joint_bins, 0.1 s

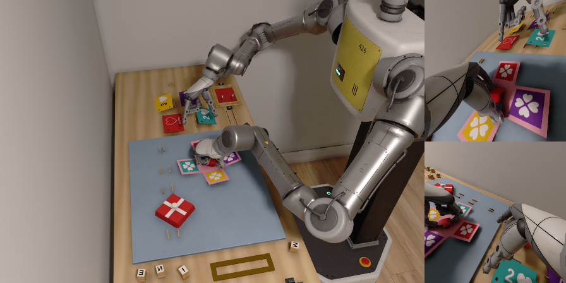R joints 27 52 -41 126 37 -63 64, 574 -164 75, -5 37 -93, 99 14 0, 73, tips 9 -10 133, 17 112 134, 7 47 80, -11 43 71. L joints 39 35 -59 114 33 -63 45, 567 10 13, -8 -14 -99, -81 58 -1, 22, tips 15 -22 121, 17 -73 123, 7 -48 73, -11 -45 65. Torso joints 711. Base. Camera 720 895 942, -13 -72 -68, -98 18 0

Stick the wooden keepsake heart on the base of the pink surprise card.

128 128 128 128 128 128 128 180 128 128 128 128 128 128 128 128 128 128 128 128 128 128 128 129 128 127 128 18 128 128 128 128 128 128 128 128 128 128 128 128 128 128 128 128
